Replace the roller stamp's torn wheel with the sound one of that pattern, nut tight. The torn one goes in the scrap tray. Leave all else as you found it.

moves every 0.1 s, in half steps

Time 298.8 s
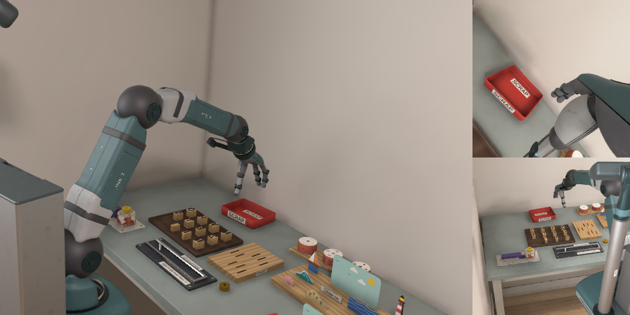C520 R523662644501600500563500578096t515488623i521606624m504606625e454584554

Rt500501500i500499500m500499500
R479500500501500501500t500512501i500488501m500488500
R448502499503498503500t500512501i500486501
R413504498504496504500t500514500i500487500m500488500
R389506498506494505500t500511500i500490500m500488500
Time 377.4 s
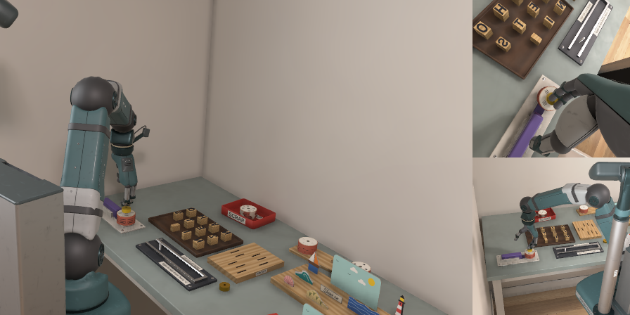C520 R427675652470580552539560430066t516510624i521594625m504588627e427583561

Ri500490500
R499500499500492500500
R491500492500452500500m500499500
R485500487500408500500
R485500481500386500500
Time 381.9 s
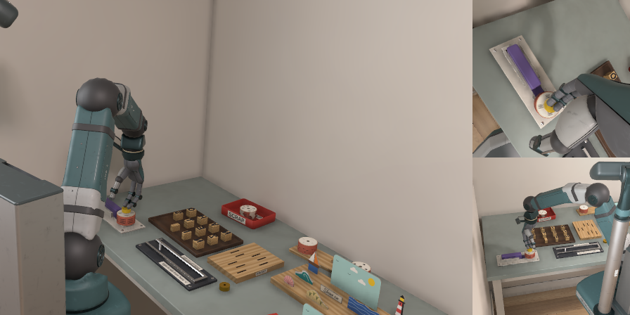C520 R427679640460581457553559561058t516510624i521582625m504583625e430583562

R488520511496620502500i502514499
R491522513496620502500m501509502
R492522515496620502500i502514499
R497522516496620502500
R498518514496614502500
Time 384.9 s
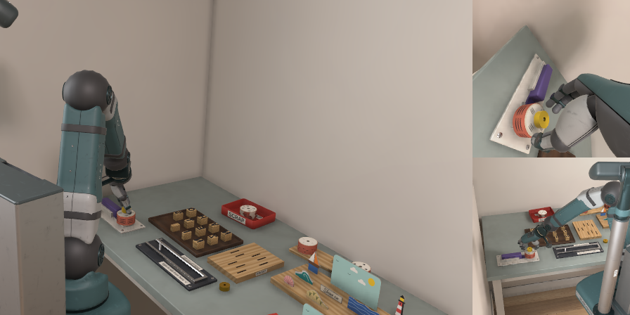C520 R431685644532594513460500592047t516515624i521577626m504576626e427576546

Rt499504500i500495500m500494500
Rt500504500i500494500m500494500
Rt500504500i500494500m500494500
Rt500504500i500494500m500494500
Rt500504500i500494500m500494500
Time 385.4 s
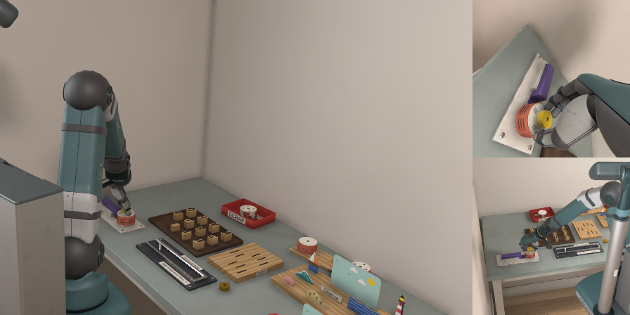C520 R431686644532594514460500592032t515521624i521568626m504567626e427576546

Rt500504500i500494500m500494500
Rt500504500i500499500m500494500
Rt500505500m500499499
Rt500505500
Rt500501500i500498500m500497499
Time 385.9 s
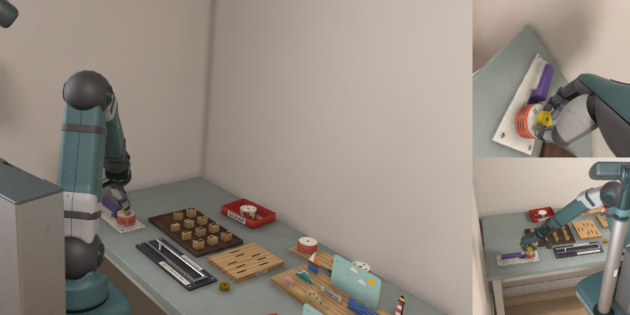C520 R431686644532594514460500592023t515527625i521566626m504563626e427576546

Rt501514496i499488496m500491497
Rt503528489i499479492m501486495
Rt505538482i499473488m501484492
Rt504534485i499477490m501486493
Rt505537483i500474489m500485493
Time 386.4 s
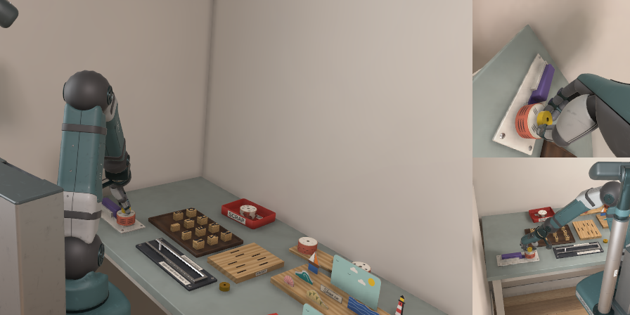C520 R431686644532594514460500592018t514529624i519563625m504561625e427577546

hold
hold
R504498501498508506500
R504498504497516513500
R506498502495522517500
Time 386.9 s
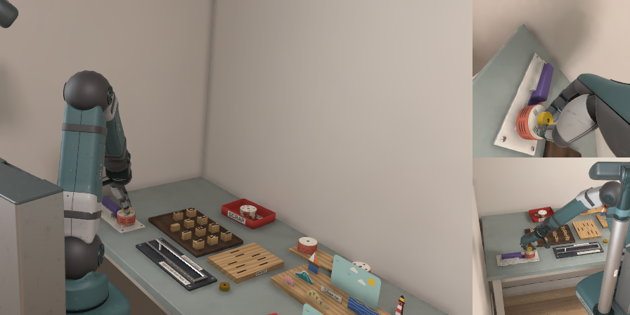C520 R431686644528596510466500594018t513529624i515563625m502560625e427577547

R504498501494524519500
R507500501496526520500
R507500501497526519500
R506500500497526519500
R506500500497528519500
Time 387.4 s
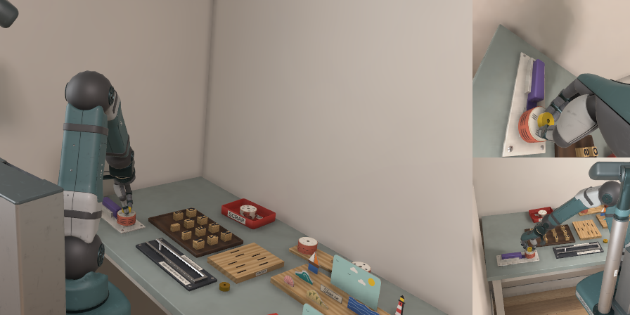C520 R431686644512599501488500599018t511528624i516563625m502560625e428577548

R506500500500528518500
R507500498500528518500
R507500498500528518500t509538482m502487494
R507500498501526517500
R505500497502524515500
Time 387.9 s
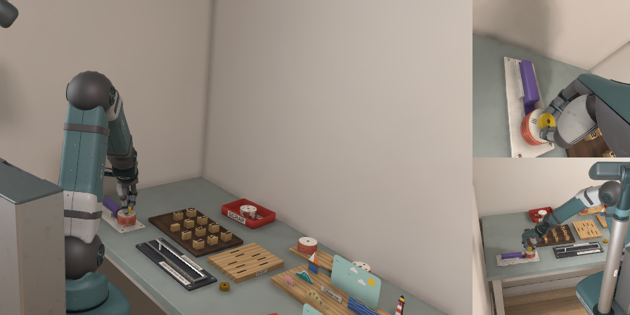C520 R431686645497600501512500599019t508528623i517562625m502561624e429577548

R505500497501522514500t512539482m502486495
R505500497501514508500
Rt515538483i503477490
hold
Rt516538482
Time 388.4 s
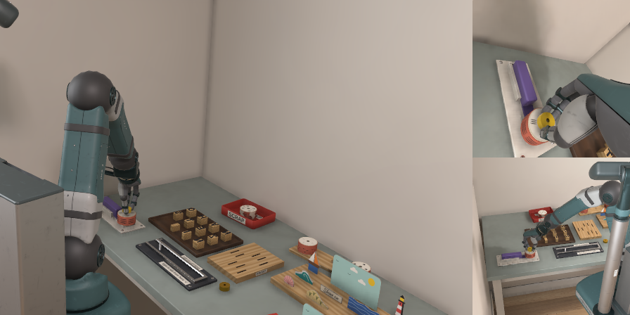C520 R432686644492600502519500598018t509529623i523561625m503562625e429577547

hold
R499500499
Rt508524492i497486495m501491497
Rt501503499i499497499m500499499
Rt499498500i500501500m500502500
Rt499496500i500502500m500504500
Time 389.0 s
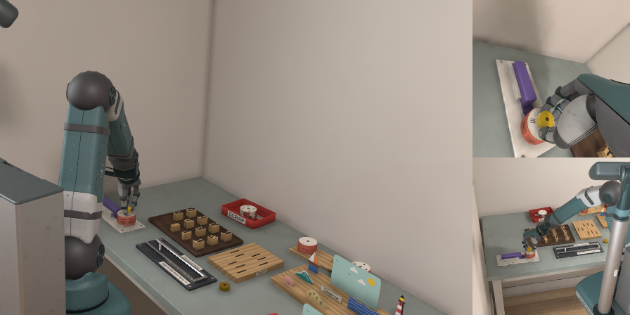C520 R432686644491600502519500598022t510527623i524564626m503563625e429577547

Rt501493500i500507500m500508500
Rt503481500i500521499m501517499
Rt504473501i498531499m501530499
Rt504470500i498533499m501535500
Rt502478499i498521499
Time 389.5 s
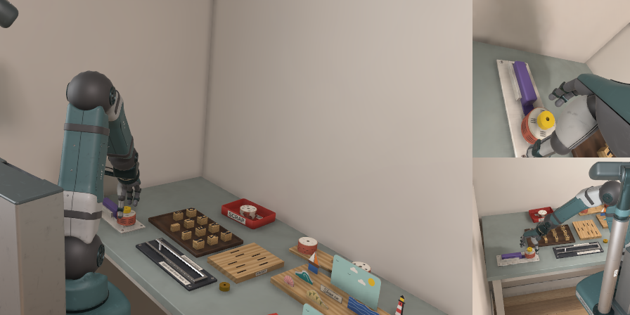C520 R431686644491600502520500598091t514495624i522602625m504600626e429577547

Rt501488498i499509498
Rt501496499
hold
hold
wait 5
R500490500
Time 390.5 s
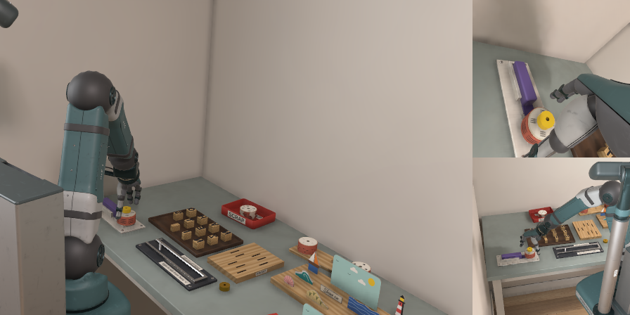C520 R431686644491600502520500598096t515488623i521602626m504607625e429577547

R501468499500502500500
R508446497500506503500
R518426495502514507500
R522422493503518508500
R519434493502516507500
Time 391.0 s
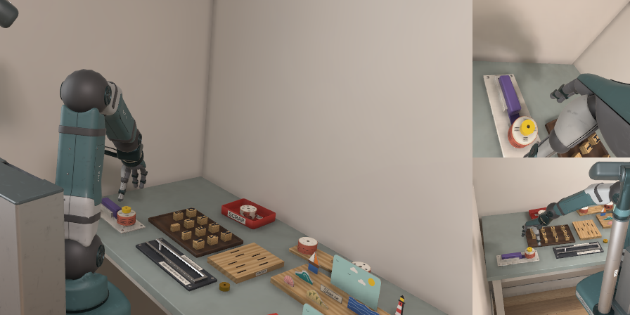C520 R435670643487599505529500596096t515488623i521602626m504607625e428574537

R515456495500512506500
R508478499
hold
hold
hold
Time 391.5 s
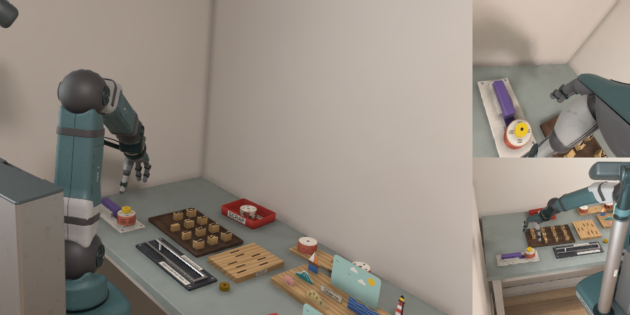C520 R436666643485599505533500595096t515488623i521602626m504607625e428574534

hold
hold
hold
hold
hold
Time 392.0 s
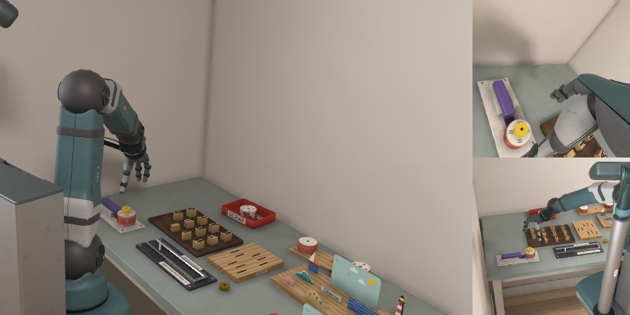C520 R436666643485599505533500595096t515488623i521602626m504607625e428574534

hold
hold
hold
hold
hold
hold
hold
hold
hold
hold
hold
hold
hold
hold
hold
hold
hold
hold
hold
hold
Ri500504499
done
